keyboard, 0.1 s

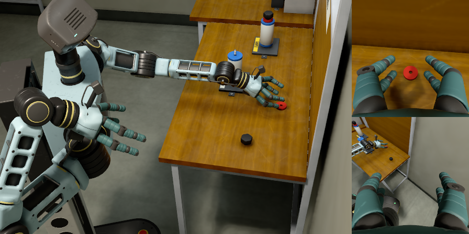R -167 709 732, 74 62 28, 43 -11 -90, 112, tips 19 -66 131, 19 66 131, -19 66 131, -19 -66 131. L 300 1100 1272, 89 44 -13, -14 0 -99, 59, tips 19 38 131, 19 -38 131, -19 -38 131, -19 38 131. Base. Camera 1156, -5 68 73, 100 7 0

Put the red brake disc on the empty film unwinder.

L> d2 f3
